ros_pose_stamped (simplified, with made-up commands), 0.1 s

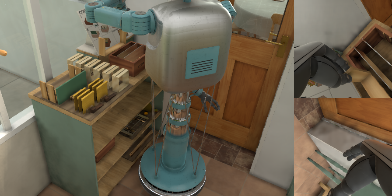R 60 -292 609, -85 -6 -52, 23 -93 -27, 96, tips 15 -12 123, 21 106 124, 4 106 125. L 541 158 1058, -4 25 -97, -59 78 22, 3, tips 15 -38 125, 24 -56 125, 6 -55 124. Base. Camera -1209 752 1822, 74 -33 -58, -39 -92 3
right_pose: {position: {x: 0.0605, y: -0.2920, z: 0.6086}, orientation: {x: -0.855, y: -0.171, z: 0.485, w: 0.062}}
right_gripper: {position: 0.0960}
right_thumb: {thumb_x: 0.0150, thumb_y: -0.0120, thumb_z: 0.1231}
right_index: {index_x: 0.0212, index_y: 0.1057, index_z: 0.1242}
right_middle: {middle_x: 0.0041, middle_y: 0.1063, middle_z: 0.1253}
left_pose: {position: {x: 0.5411, y: 0.1580, z: 1.0583}, orientation: {x: -0.310, y: 0.942, z: 0.127, w: 0.023}}
left_gripper: {position: 0.0025}
left_thumb: {thumb_x: 0.0149, thumb_y: -0.0380, thumb_z: 0.1246}
left_index: {index_x: 0.0237, index_y: -0.0556, index_z: 0.1253}
left_middle: {middle_x: 0.0063, middle_y: -0.0554, middle_z: 0.1244}
base: {forward: 0.0000, left: 0.0000, turn_left: 0.000}

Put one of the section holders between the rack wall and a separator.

right_pose: {position: {x: 0.0601, y: -0.2918, z: 0.6086}, orientation: {x: -0.855, y: -0.171, z: 0.485, w: 0.062}}
left_pose: {position: {x: 0.5746, y: 0.1134, z: 1.0583}, orientation: {x: -0.310, y: 0.942, z: 0.126, w: 0.026}}
left_gripper: {position: 0.0000}
left_thumb: {thumb_x: 0.0159, thumb_y: -0.0630, thumb_z: 0.1137}
left_index: {index_x: 0.0218, index_y: -0.0446, index_z: 0.1209}
left_middle: {middle_x: 0.0053, middle_y: -0.0464, middle_z: 0.1204}
base: {forward: 0.0000, left: 0.0001, turn_left: 0.000}
